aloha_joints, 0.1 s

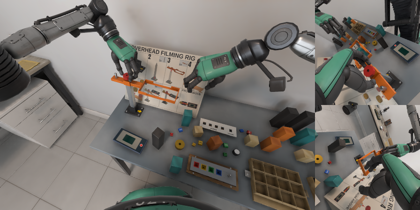R joints 65 76 -55 123 105 -59 -56, 425 -182 264, 33 4 -94, -1 100 4, 48, tips 15 16 124, 23 78 126, 6 79 125, -10 40 66, -21 40 59. L joints 95 16 -89 45 126 -99 -100, 545 79 242, -1 1 -100, 66 75 0, 41, tips 16 -19 124, 24 -76 125, 6 -75 125, -10 -41 60, -22 -40 55. Torso joints 285. Base. Head -5 46. Camera 116 -8 564, 63 -6 -78, -9 -100 1
[1.651, 0.287, -1.558, 0.778, 2.192, -1.720, -1.749, 0.43, 0.016, -0.019, 0.124, 0.024, -0.076, 0.125, 0.006, -0.075, 0.125, -0.010, -0.041, 0.060, -0.022, -0.040, 0.055, 1.133, 1.333, -0.968, 2.149, 1.838, -1.027, -0.978, 0.50, 0.015, 0.016, 0.124, 0.023, 0.078, 0.126, 0.006, 0.079, 0.125, -0.010, 0.040, 0.066, -0.021, 0.040, 0.059, 0.285, 0.000, 0.000, 0.000, -0.089, 0.804]

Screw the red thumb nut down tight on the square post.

[1.658, 0.535, -1.567, 1.155, 2.189, -1.355, -1.259, 0.47, 0.016, -0.017, 0.124, 0.024, -0.077, 0.125, 0.006, -0.076, 0.125, -0.010, -0.040, 0.063, -0.021, -0.039, 0.059, 1.135, 1.335, -0.967, 2.151, 1.841, -1.028, -0.978, 0.50, 0.015, 0.015, 0.124, 0.023, 0.078, 0.126, 0.006, 0.079, 0.125, -0.010, 0.040, 0.065, -0.021, 0.040, 0.059, 0.284, 0.000, 0.000, 0.000, -0.088, 0.804]
